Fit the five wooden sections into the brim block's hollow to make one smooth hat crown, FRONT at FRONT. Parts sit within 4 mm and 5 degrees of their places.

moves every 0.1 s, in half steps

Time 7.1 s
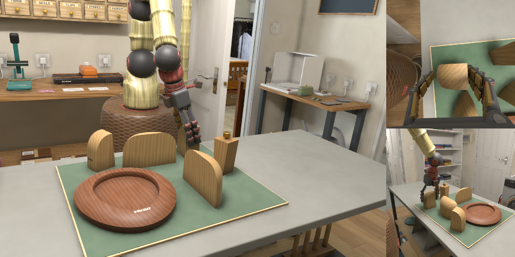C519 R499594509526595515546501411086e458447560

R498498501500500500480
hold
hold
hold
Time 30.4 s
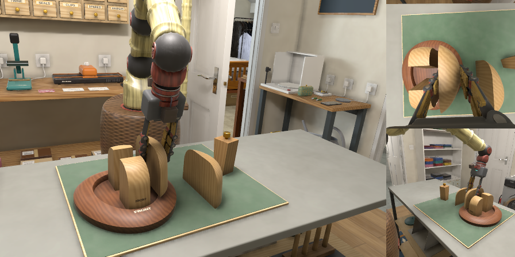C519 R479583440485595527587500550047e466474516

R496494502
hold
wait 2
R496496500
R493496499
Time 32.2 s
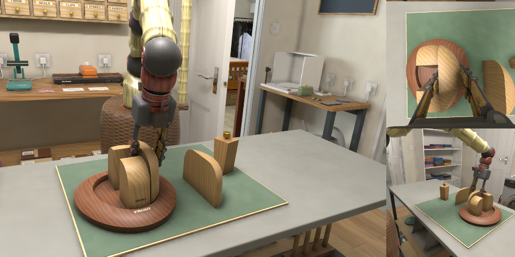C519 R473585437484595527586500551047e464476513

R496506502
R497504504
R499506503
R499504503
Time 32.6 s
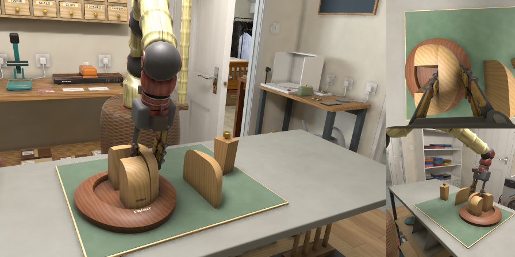C519 R473587437484595527586500551047e464477513

R498506501
R498506501
R499504503
hold
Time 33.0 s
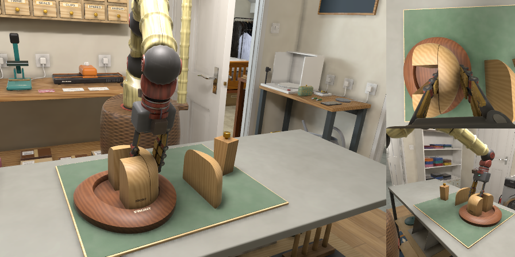C519 R473589437484595527586500551047e464478512

hold
hold
R497500504499500498514
hold
hold
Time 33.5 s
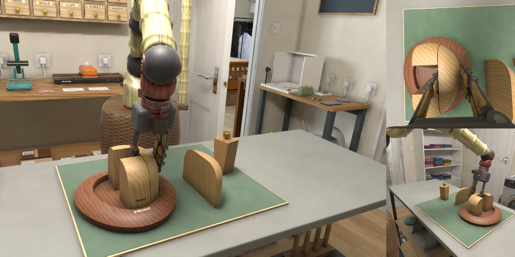C519 R473589437484595526586500551049e464478512

hold
hold
hold
R496480502500500500511
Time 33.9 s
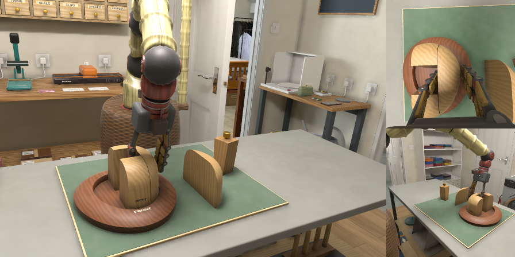C519 R473590437485595526586500551062e464478512

R498454501
R507422505496500505500
R523402513489498513500
R549414524472494520500
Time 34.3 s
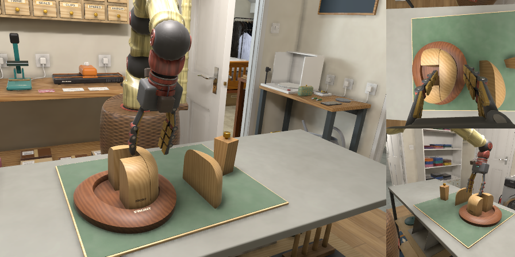C519 R476574438479595521585508551072e465472518

R577450534452492521500
R594480540438492508500
R599492540436492487500
R593496539450492461500
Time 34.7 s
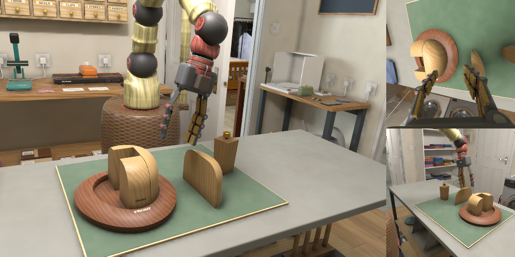C519 R496570445478595480583530548072e471456541

R591500540469492442500
R578506531487492441500
R554516521499494455500
R532520510505496472500
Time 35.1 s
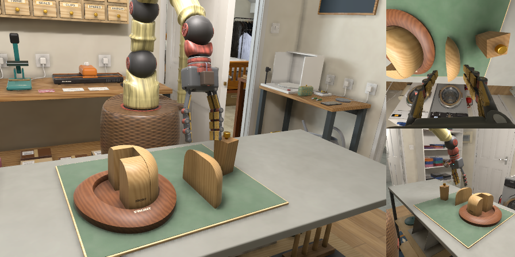C519 R510573451511595471586505550072e466451552

R516514505
hold
R498496505501500497500
hold
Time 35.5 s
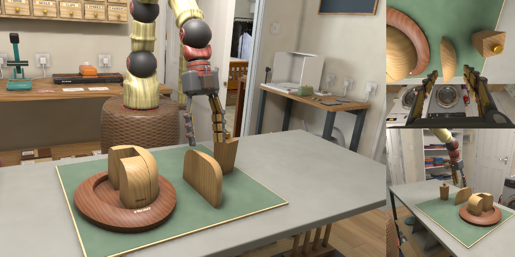C519 R512574451515595473586501551072e465451551

hold
hold
R501522493
R506548486
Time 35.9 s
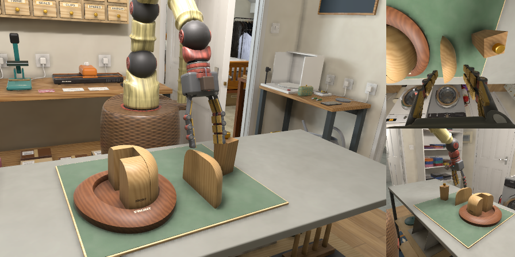C519 R512577450515595473586500551072e466452550

R509574479
R510578476500500500488
R508566482
R505544488
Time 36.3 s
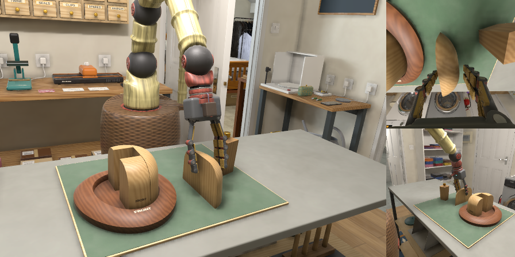C519 R514592445515595473586500551069e470459540

R503520496
hold
hold
R496496502499500498480
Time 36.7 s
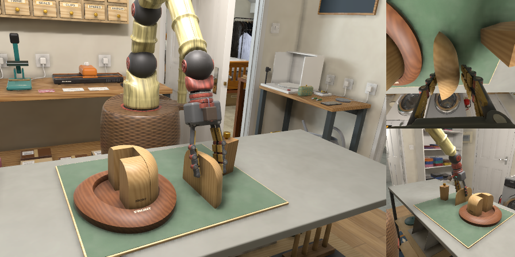C519 R515594445515595473586500551059e471461539

hold
hold
hold
hold
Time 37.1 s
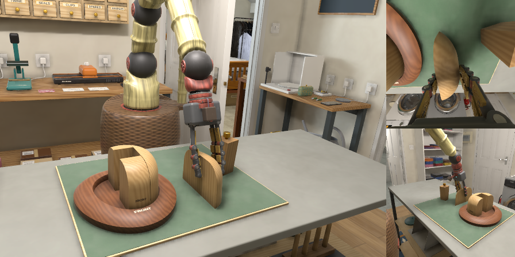C519 R515594445516595473586500551050e471461539

hold
hold
hold
R496462500500504500500
R492424498500510500500
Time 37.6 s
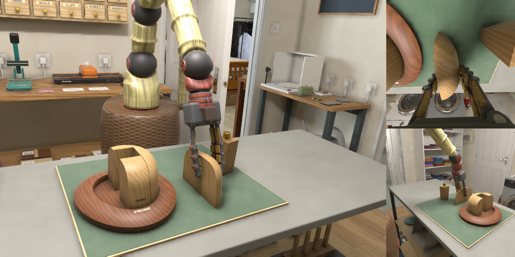C519 R514593445515595473587500550049e471460539

R480384492500524500500
R467374493500540500500
R453384484500558500500
R444408480500570500500
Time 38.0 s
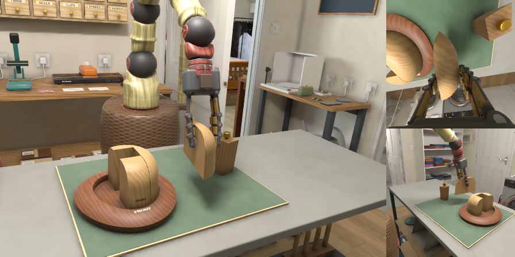C519 R509570443508595470597500526049e466452548

R440434477500576500500
R439448476498578501500
R439460478498578501500
R437470479500576500500
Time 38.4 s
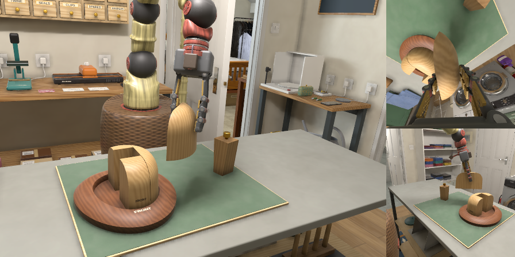C519 R497560438491595470596501473049e466451549

R438478481500576500500
R439482478500576500500
R440488480499578503500
R440490480499578503500
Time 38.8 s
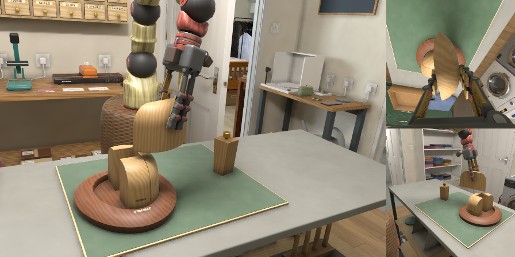C519 R485557434476595479568501427049e466454542

R440494480498576501500
R440494480498576501500
R438494481500576500500
R440494482500574500500
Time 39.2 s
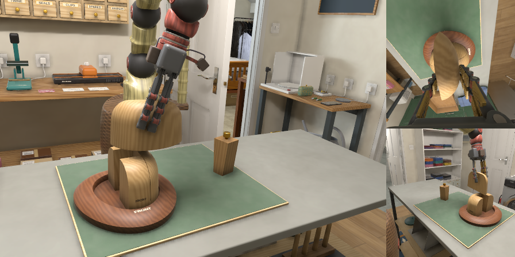C519 R473556430468594494521501402049e466460531

R440496482500574500500
R440496482498576501500
R442496481498576501500
R440496482501574502500
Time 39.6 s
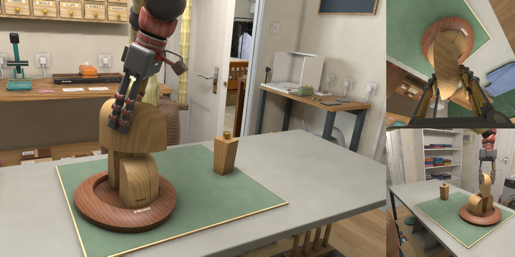C519 R461556426469594511467500405049e462468520

R442496481500574500500
R442502481498574501500
R443520483498572501500
R449546484500566500500
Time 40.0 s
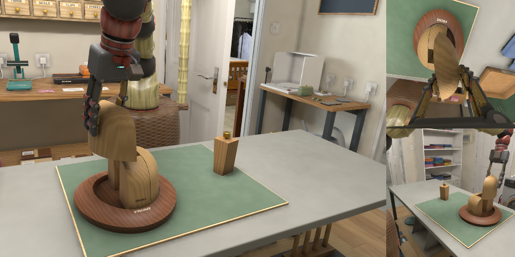C519 R450558422478594525424499435049e455478509

R468582490500542500500
R486604499
R500594504501502502500
R503566505
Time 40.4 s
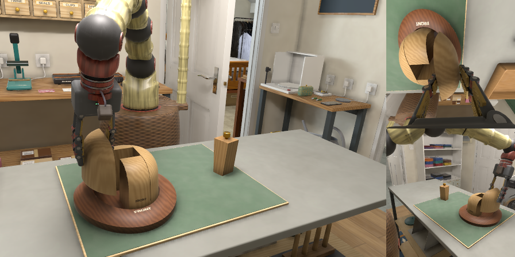C519 R445577420482594530413499450049e452487503

R502534504
R500512504
R498496501
hold
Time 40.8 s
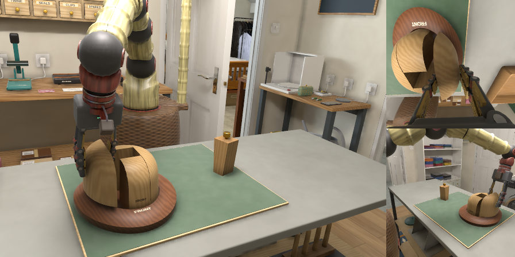C519 R446582420482594529413499450049e452489502

hold
hold
R502496504
R506496506
R509496509
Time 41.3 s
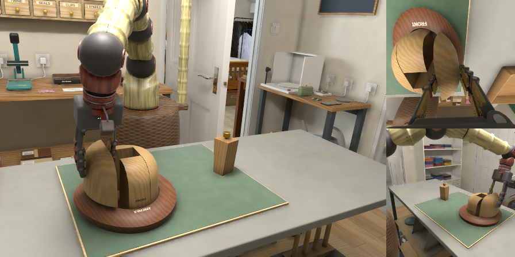C519 R446583421482594529413499450049e452489502

R509496509
R507498510
R507500510499500498500
R509498509
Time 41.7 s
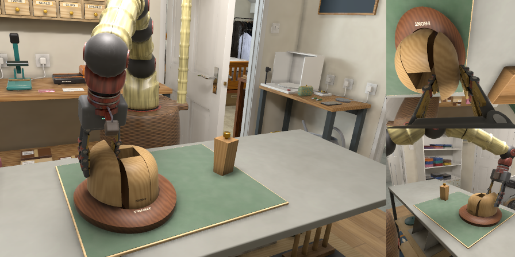C519 R448583422483594529413499450049e453488503

R508496507
R508496507
R506500508
R506500508
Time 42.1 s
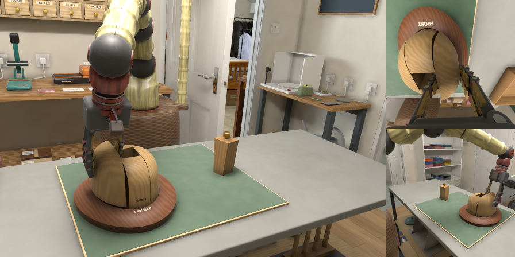C519 R450584423483594529413499450049e454487504

R506502508
R504502507
R500506504
R498506501
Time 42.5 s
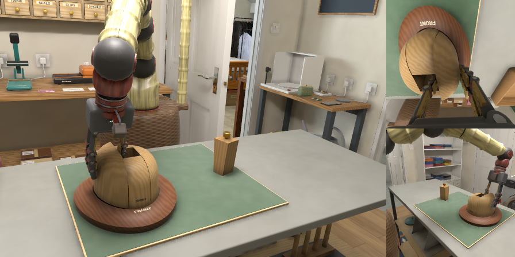C519 R451586424483594529413499450049e454487504

R498506501
R498506501
R498506501498500501500
R498508501
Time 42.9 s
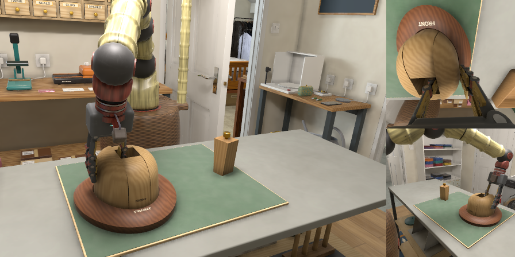C519 R451588424483594529413500450049e454488504

R498506501
R496504502
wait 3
R499496503500500500500
hold
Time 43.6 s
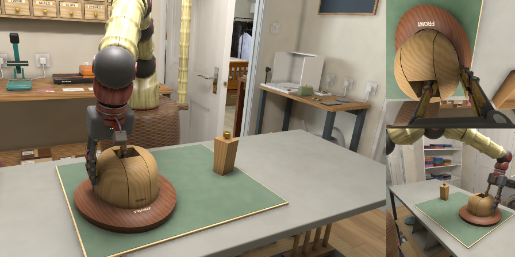C519 R451589424483594529414499450049e454489503

hold
hold
R499494503
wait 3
R499496503500500500511
hold
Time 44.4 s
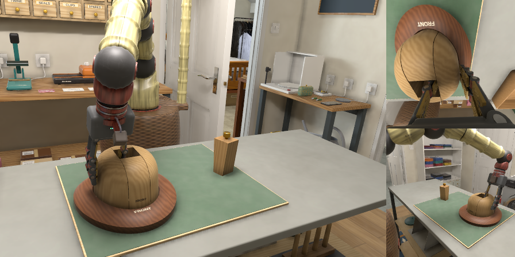C519 R451589424482594529414499450049e454488504

hold
hold
hold
hold
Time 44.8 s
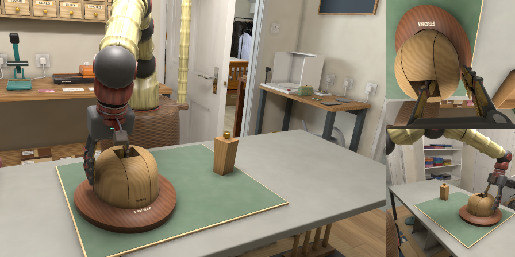C519 R451589424482594529414499450061e455488503

R497492504500500500511
R497468504
R500438504500496500500
R514408513497482499500
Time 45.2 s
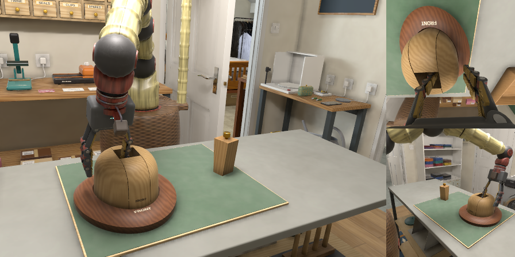C519 R451582424482594528415499448072e454486505

R531400529500464500500
R550418543500446500500
R561452551500432500500
R567478553500426500500
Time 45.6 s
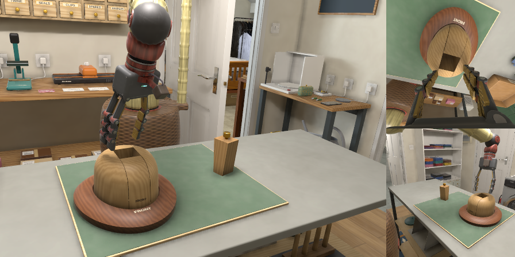C519 R462568432473594518442499419072e460472517

R567488553500426500471
R565496554502426499500
R565496554502426499500
R565496554502426499500
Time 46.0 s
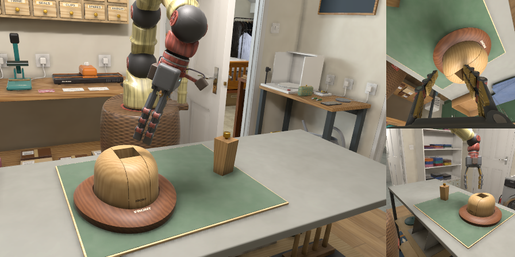C519 R476567442467594503491500400072e467462531

R565496554499428498500
R565496554501428497500
R565496554502426499500
R566496551502426499500
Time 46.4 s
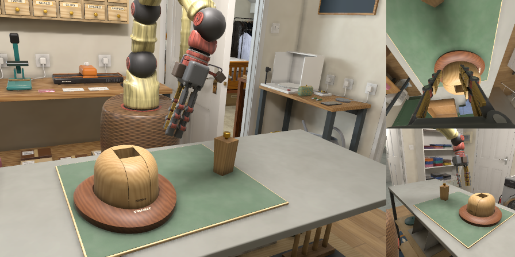C519 R490567453470594486543501410044e469455545

R567498553502426499500
R565496554501428497500
R565494554501426497500
R565496554502426499500
